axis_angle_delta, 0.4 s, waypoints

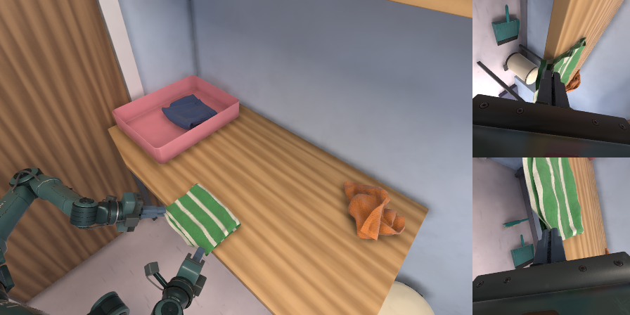R 476 -71 780, 76 45 -47, 52 -1 85, 2. L 477 117 780, 79 -34 -50, 53 0 85, 2. Base. Camera 330 -340 1475, 50 47 -72, 70 -72 2

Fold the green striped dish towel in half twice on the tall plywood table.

right position: 0.1 -0.1 0.0; rotation: 0.26 0.59 -0.76 0.3; gripper: 0.0
left position: 0.0 0.0 0.0; rotation: -0.22 0.86 0.46 0.3; gripper: 0.0
base: 0.0 0.0 0.0
